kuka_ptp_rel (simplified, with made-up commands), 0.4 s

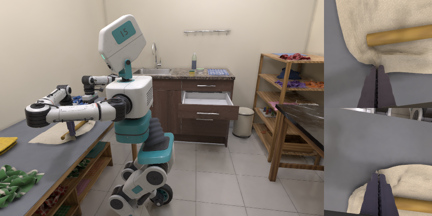R joints 88 37 -76 118 -85 102 -96, 371 -124 827, 0 1 -100, 4 100 1, 2. L joints 98 38 -88 117 99 -94 77, 379 128 826, 0 0 -100, -3 -100 0, 2. Torso joints 201. Base. Camera -286 1062 1351, 13 -93 -35, -99 -13 -2

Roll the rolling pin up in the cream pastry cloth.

R: PTP_REL {A1 5.35, A2 0.37, A3 -3.53, A4 -1.73, A5 3.36, A6 -2.08, A7 -1.43}
R: GRIP(0.0)
L: PTP_REL {A1 2.33, A2 -0.38, A3 -0.16, A4 -1.89, A5 2.09, A6 -0.61, A7 -1.36}
L: GRIP(0.0)
SET_torso({t1 -3.9})
